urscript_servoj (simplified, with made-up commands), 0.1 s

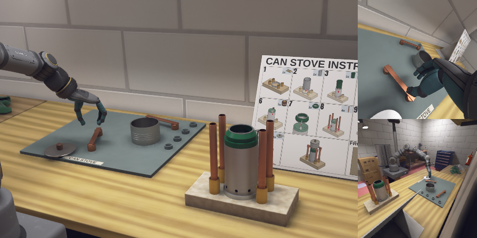R joints -54 48 -44 79 -4 47 84, 590 140 90, 11 8 -99, 60 -80 0, 33, tips 13 17 105, 18 62 106, 3 62 105. Torso joints 524. Base. Camera -420 -670 573, 83 43 -36, 44 -90 -5
servoj([-0.9362, 0.8396, -0.7745, 1.3817, -0.0758, 0.8152, 1.4576])
rq_move(152)
set_thumb([0.013, 0.017, 0.105])
set_index([0.018, 0.062, 0.106])
set_middle([0.003, 0.062, 0.105])
set_torso([0.524])
set_base([0.000, 0.000, 0.0000])

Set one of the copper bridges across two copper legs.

servoj([-0.8056, 1.0851, -0.7505, 0.9442, -0.0349, 1.1729, 1.5314])
rq_move(153)
set_middle([0.003, 0.062, 0.106])
